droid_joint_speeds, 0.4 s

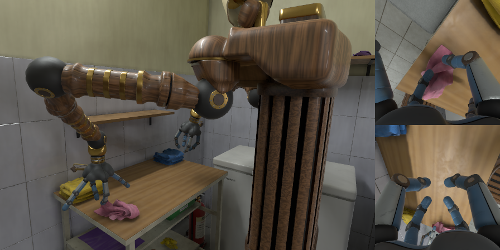R joints 63 103 -109 142 61 -66 -48, 531 -247 219, 34 0 -94, -67 70 -24, 50, tips 0 -35 179, 34 0 179, 0 35 179, -35 0 178. L joints 48 99 -126 108 87 -53 -129, 617 291 73, 0 0 -100, 99 -13 0, 34, tips 0 27 179, 146 0 158, 0 -27 178, -146 0 157. Torso joints 381. Base. Camera -239 828 592, 56 -81 -17, -82 -58 3

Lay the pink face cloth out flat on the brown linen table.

[0.00, 0.00, 0.00, 0.00, 0.00, 0.00, 0.00, 0.75, 0.000, 0.000, 0.000, 0.000, 0.000, 0.000, 0.000, 0.000, 0.000, 0.000, 0.000, 0.000, 0.00, -0.02, 0.00, -0.02, 0.01, 0.00, -0.05, 0.82, 0.000, 0.000, 0.000, 0.000, 0.000, 0.000, 0.000, 0.000, 0.000, 0.000, 0.000, 0.000, 0.000, 0.000, 0.000, 0.000]
